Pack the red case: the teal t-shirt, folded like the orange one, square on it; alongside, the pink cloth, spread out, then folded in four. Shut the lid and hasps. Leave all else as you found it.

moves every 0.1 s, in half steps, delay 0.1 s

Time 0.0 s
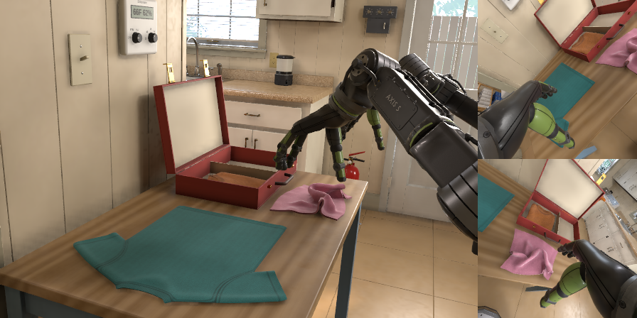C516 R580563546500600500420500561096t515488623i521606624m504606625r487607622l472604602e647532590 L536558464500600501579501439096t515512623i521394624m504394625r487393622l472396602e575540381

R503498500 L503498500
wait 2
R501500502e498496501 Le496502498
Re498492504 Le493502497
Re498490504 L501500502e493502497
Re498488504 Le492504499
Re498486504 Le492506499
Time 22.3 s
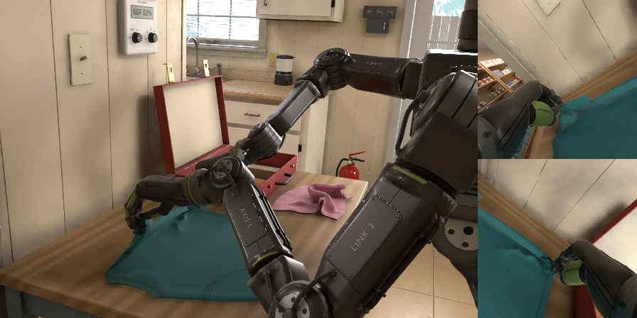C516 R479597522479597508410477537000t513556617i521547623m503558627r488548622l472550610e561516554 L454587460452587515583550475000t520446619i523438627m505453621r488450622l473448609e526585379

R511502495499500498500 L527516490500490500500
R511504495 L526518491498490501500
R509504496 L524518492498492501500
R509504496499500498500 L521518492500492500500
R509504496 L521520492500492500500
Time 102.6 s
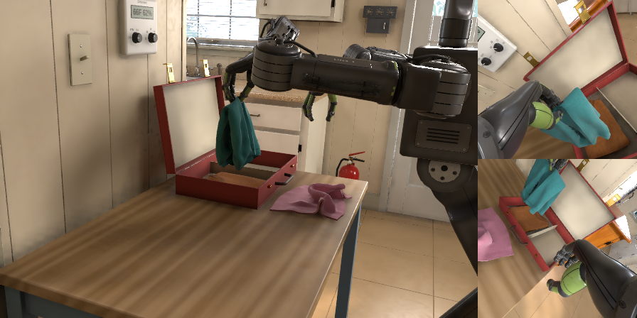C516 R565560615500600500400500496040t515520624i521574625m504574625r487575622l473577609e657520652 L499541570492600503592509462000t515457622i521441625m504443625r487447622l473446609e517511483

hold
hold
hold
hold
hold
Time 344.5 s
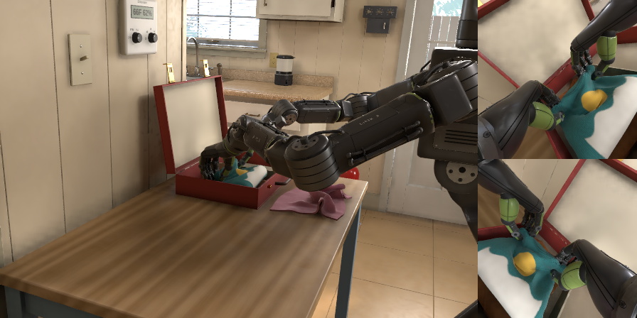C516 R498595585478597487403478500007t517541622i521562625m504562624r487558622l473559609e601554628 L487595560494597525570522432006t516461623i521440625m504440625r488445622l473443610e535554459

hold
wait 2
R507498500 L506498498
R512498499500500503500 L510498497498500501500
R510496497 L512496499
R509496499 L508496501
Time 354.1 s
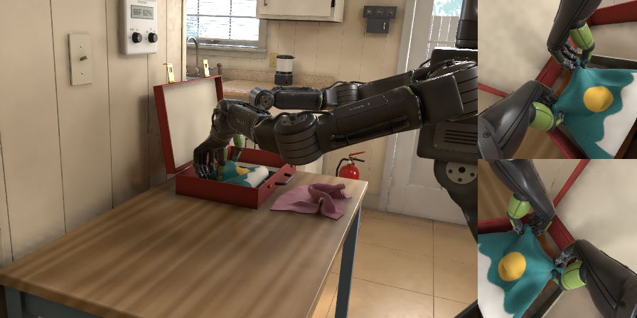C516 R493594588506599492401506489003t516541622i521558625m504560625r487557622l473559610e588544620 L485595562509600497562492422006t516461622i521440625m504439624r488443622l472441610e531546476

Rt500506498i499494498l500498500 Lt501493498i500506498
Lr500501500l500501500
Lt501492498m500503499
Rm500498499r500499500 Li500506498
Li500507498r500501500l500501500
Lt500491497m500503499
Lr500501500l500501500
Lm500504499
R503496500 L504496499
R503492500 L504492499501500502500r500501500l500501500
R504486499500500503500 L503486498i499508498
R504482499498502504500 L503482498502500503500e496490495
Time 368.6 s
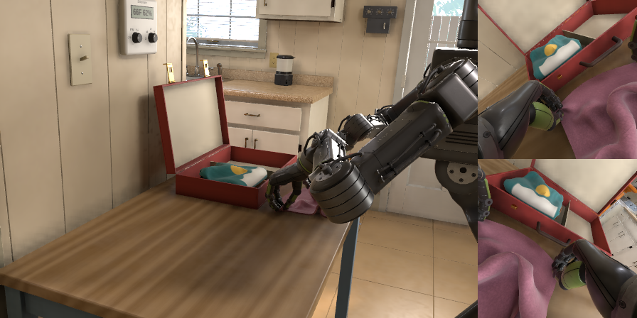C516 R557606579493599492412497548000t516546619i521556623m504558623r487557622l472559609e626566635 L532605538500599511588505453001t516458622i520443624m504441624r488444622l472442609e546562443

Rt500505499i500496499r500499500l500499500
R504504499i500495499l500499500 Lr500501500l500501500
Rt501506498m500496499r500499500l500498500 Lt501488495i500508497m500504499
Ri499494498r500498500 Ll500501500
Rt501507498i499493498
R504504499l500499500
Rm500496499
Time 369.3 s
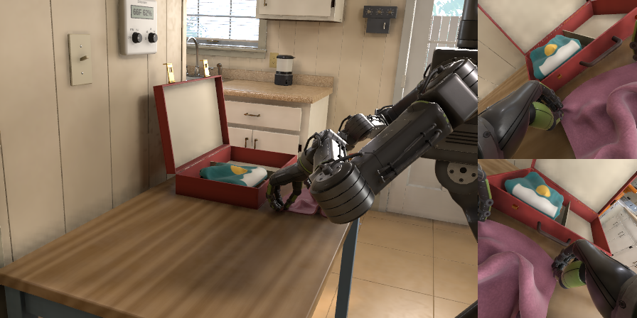C516 R557606579493599492412497548000t516547620i520556624m504558624r487554622l472556609e626566635 L532605538500599511588506453001t516458622i521443624m504442624r488445621l473444609e546562443

Rt501507497i500493497m500495499r500499500l500499500
R503504500t501508497l500499500
hold
Rr500499500
Ri499492497m501495498l500499500
R503500500 L506502498
R503494500 L506496498
R502486499 L506488498
R502478499 L504480499
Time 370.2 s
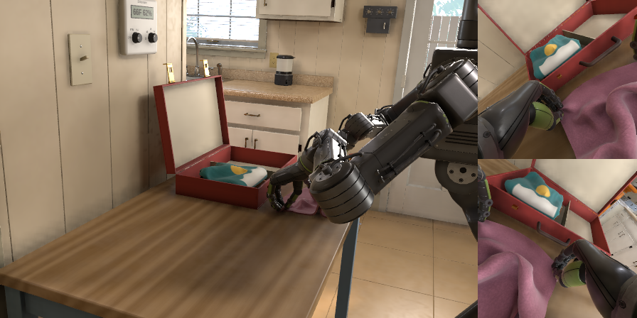C516 R558605579493599492412498548000t515547621i520555624m504557624r487552622l472554609e626566635 L533605537500599511588505453001t516458622i521443624m504442624r488445621l473444609e546562443

R502472499t502509496m500495499 L503474498m501504499r500501500
R502470499500498500500 L504472499500500497500
R502470499r500499500 L504472499
R502472499i500491497l500499500 L504474499m500504498l500501500
R502476499m500498499 L503476498
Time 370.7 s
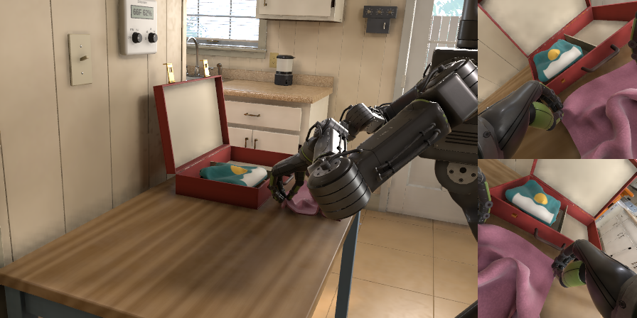C516 R558598579493599492412498547000t515548621i520555624m504553624r487552622l472554609e624564636 L533598537502599511588504453000t516458622i521443624m504442625r488446621l473444609e545561444

R502480499 L503480498
R500486500t500495504i500497501m500498502r500495500l501495500 L503486500
Rr500499500l501500500 L503494500500498500500
Rt500497503i500495500m500497501
Rt501504499i499494498m500497499
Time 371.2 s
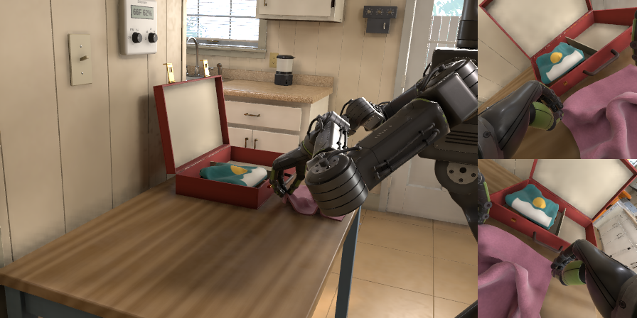C516 R557595579493599492412498547000t515543624i521554626m504552626r487549622l473551609e623563636 L534595537502599511589504454000t516458622i521443624m504442625r488446621l473444609e544560444

Rt501503499
hold
Rt501503499i500496499
Rt501504499
hold
Rt501503499
hold
hold
hold
hold
hold
hold
hold
hold
Rt500503499i500497499
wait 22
R502500499
R500504500501498502500t500501499i499499499m500501499r500502500l500501500
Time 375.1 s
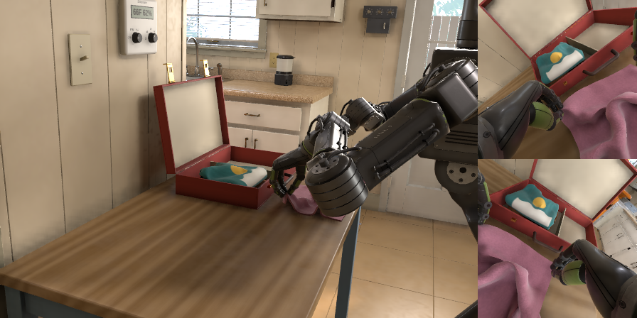C516 R557595579493599492412498547000t515543624i522553626m504551626r487550622l473553609e623563636 L534595537502599511589504454000t516458622i521443624m504442625r488446621l473444609e544560444

R500508500t501496500i500503500m500505500r500506500l499505500
R500508500503498500500t500494500i500504499m500506500r500507500l500506500
R498508501503498500500t500490500i500510500m500509500r500508499l499509500
R498510501503496500500t500494500i500505500m500505500r500505500l500505500
R500512500t500491500i500508500m500508500r500508500l500508500
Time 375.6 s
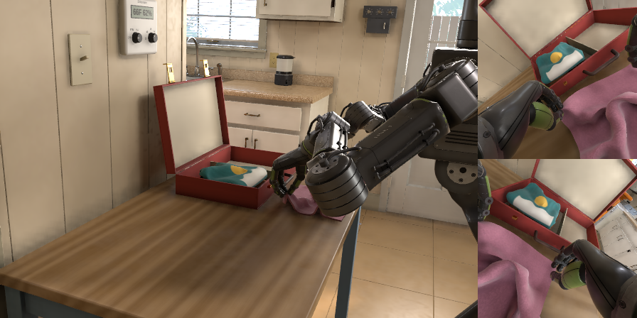C516 R557598579493600493411497545008t515536624i521560626m504559625r487559621l472561609e623564636 L534595537502599511589504454000t516458622i521443624m504442625r488446621l473444609e544560444

R499512498501498502500
R499512498502496503500t500492500i500507500m500507500r500507500l500507500
R500512500m500505500r500505500l500505500
R498512501503498500500t500495500i500505500m500505500r500505500l500505500
R498510501503498500500t500495500i500505500m500505500r500505500l500505500
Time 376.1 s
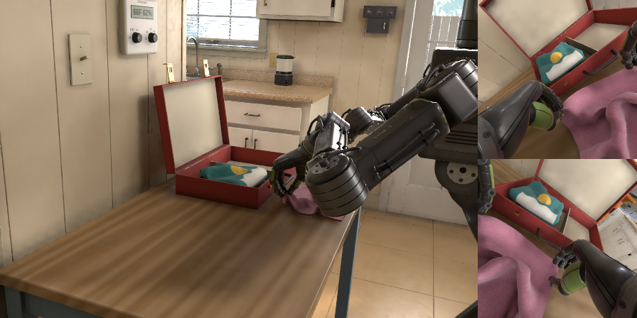C516 R556601579492600495410495543027t515526624i521568626m504568625r487568622l472570609e625565635 L534595537502599511589504454000t516458622i521443624m504442625r488446621l473444609e544560444

R500506500
R500504500501498502500
R502502499
R502500499500500500500
hold
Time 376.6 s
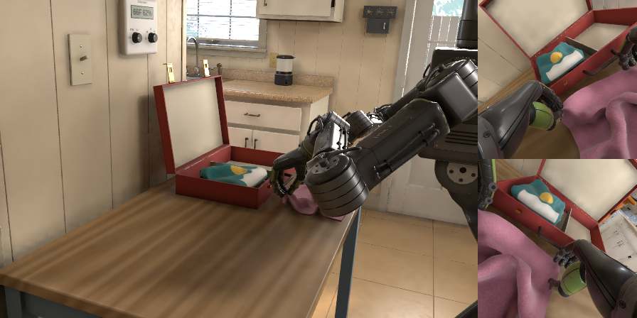C516 R556603579492600496409494541036t514522624i521572626m504572625r487573622l472575609e625565635 L534595537502599511589504454000t516458622i521443624m504442625r488446621l473444609e544560444

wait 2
R503502500
R503508500
R502510499
R500510500
R502510499
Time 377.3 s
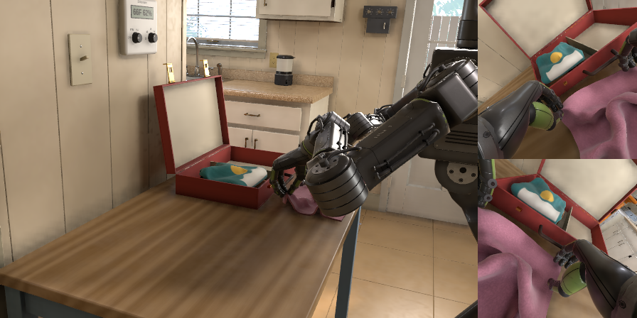C516 R556605579492600496409494541036t514522624i521572626m504572625r487573622l472575609e626566635 L534595537502599511589504454000t516458622i521443624m504442625r488446621l473444609e544560444

R503508500
R502498499t501500501
hold
hold
R503500500
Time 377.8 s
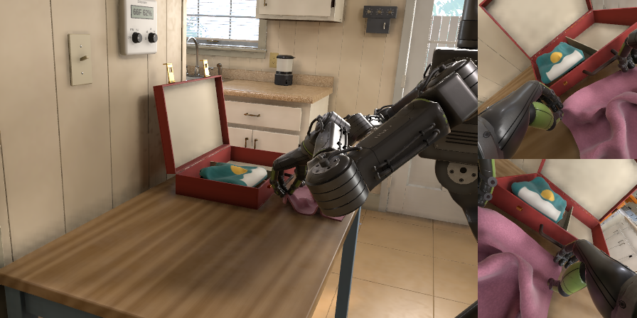C516 R555606579492600496409494541036t514521625i521572626m504572625r487573622l472575609e626566635 L534595537502599511589504454000t516458622i521443624m504442625r488446621l473444609e544560444

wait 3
Rt501499500
R502502499
hold
hold
R502504499
Rt501503500i499498500r500494500l500494500
Rt501511498i499494499m500498500
R503502500t502518496i499491498m500496499
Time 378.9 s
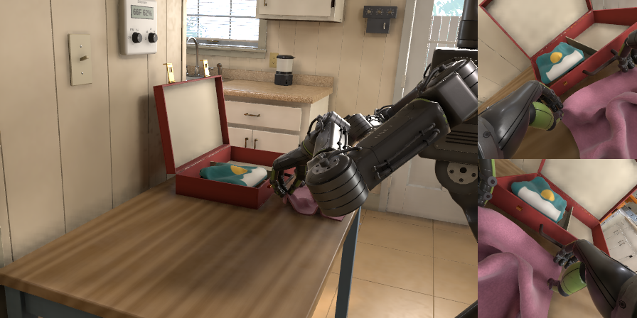C516 R555606579492600496409494541035t515522624i521571626m504572625r487570622l472571609e626566635 L534595537502599511589504454000t516458622i521443624m504442625r488446621l473444609e544560444

Rt502519495i500490498m500494499r500498500l500498500
Rt501514496i500492498m500494499r500497500l500497500
R502500499t500506498r500497500l500497500
R502502499t499499501i500498500r500496500l501496500
Rt499495503i500501501
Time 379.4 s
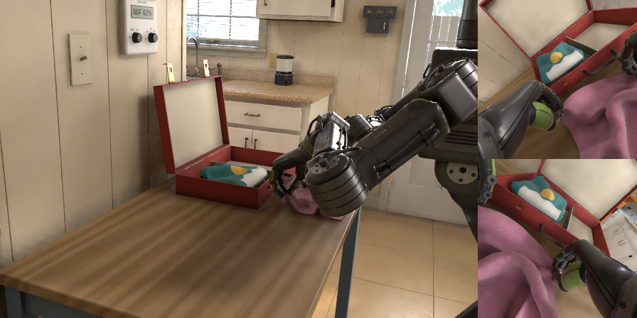C516 R555606579492600496409494541006t517542620i521561623m504565624r487564622l472566609e626566635 L534595537502599511589504454000t516458622i521443624m504442625r488446621l473444609e544560444

Rt499493503i500502501m500500501r500497500l500497500
R503502498
R502504499t499494502r500498500l500498500
Rt499494502i500501501
hold
Rt499493502i500502501r500502500l500502500
R504502499t499493502m500500501r500505500l500505500
Rt499492502r500504500
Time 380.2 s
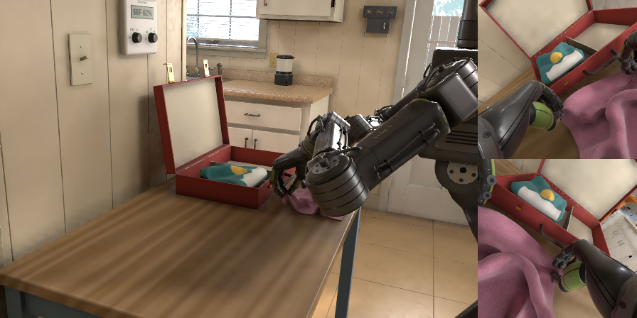C516 R555606579491600496409494542012t516536623i521562625m504564624r487560622l473562609e626566635 L534595537502599511589504454000t516458622i521443624m504442625r488446621l473444609e544560444

Rt500496501m500501500r500498500l500498500
Rt500505499i500496499m500499500r500496500
Rt501513496i500492498m500497499r500496500l500496500
Rt501516495i500490497m500496499
Rm500496499r500499500l500499500
